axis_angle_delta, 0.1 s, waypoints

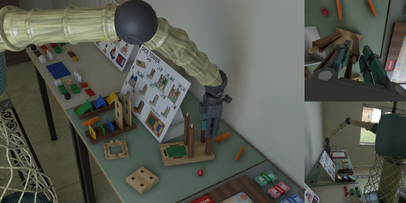R 665 -688 157, 0 3 -100, -57 -82 -2, 34. Base. Camera -305 -1383 1140, 56 59 -58, 72 -70 -2

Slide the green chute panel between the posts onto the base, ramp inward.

position: 0.0 -0.1 1.0; rotation: 0.98 0.16 -0.08 0.2; gripper: 3.5
base: 0.0 0.0 0.0
